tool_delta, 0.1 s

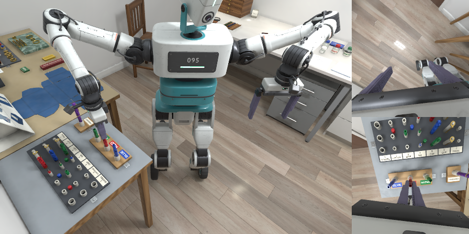R -286 712 590, 0 100 0, -54 0 84, 11. L 388 590 610, 0 100 0, -100 0 -5, 128. Base. Camera 831, 3 71 70, 100 -4 0

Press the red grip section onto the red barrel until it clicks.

R500500506500500500489 B500500500
